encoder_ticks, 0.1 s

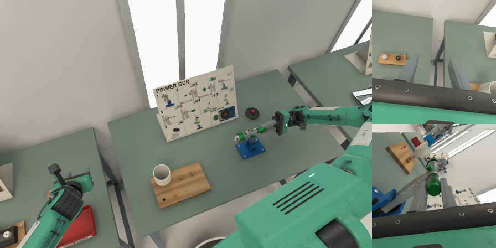R joints 54 77 -103 78 12 81 152, 451 -444 175, 20 98 1, 35 -8 93, 23. L joints 113 71 -124 122 48 -39 -122, 616 322 338, 74 -20 -64, -27 -96 0, 53. Torso joints 817. Base. Camera 114 189 1180, 46 -29 -84, -55 -84 -1
2667,2922,880,2938,2184,2975,3779,23,3334,2857,637,3439,2589,1602,662,53,817,0,0,2048

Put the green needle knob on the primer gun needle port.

2667,2922,880,2937,2184,2976,3780,38,3334,2856,637,3439,2589,1602,662,53,817,0,0,2048
